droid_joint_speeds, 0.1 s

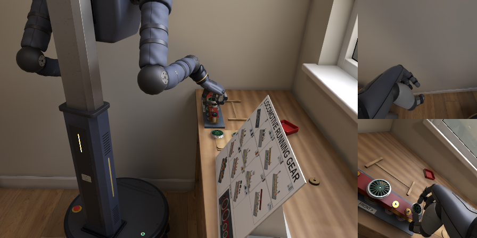R joints -43 14 11 128 -19 -73 75, 227 -410 843, 1 -2 -100, 37 -93 2, 15, tips 18 25 107, 17 66 108, 7 45 63, -10 43 56, -22 41 51. L joints -46 -8 11 114 -27 -39 50, 204 317 749, 0 0 -100, -70 -72 0, 10, tips 15 -29 124, 15 -64 126, 6 -44 74, -10 -40 66, -22 -39 59. Torso joints 823. Base. Camera -894 -719 1418, 80 34 -49, 40 -92 1

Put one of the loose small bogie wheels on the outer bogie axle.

[0.08, -0.01, -0.07, -0.02, -0.07, -0.04, -0.03, 1.00, 0.000, 0.000, 0.000, 0.000, 0.000, 0.000, 0.000, 0.000, 0.000, 0.000, 0.000, 0.000, 0.000, 0.000, 0.000, 0.01, 0.00, 0.00, -0.01, 0.00, 0.00, 0.00, 0.90, 0.000, 0.000, 0.000, 0.000, 0.000, 0.000, 0.000, 0.000, 0.000, 0.000, 0.000, 0.000, 0.000, 0.000, 0.000, 0.001, 0.000, 0.000, 0.00]
